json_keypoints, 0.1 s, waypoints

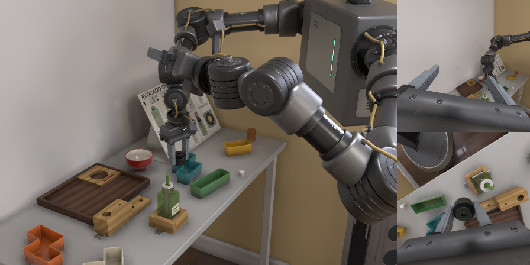R 504 -154 950, -1 0 -100, 79 61 -1, 44. L 539 247 1374, 35 -93 -7, -86 -29 -41, 110. Camera 624 1218 1646, -12 -91 -40, -99 13 1
{"right": {"points": [504.8, -153.5, 1070.0, 478.4, -173.4, 950.2, 529.5, -134.3, 949.7]}, "left": {"points": [496.4, 359.5, 1382.6, 482.5, 228.3, 1347.5, 594.7, 266.6, 1400.9]}}

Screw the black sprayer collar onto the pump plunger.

{"right": {"points": [549.9, -108.7, 1084.5, 530.6, -130.0, 964.4, 570.4, -86.8, 964.7]}, "left": {"points": [496.6, 359.7, 1382.6, 482.6, 228.5, 1347.6, 594.8, 266.7, 1400.9]}}
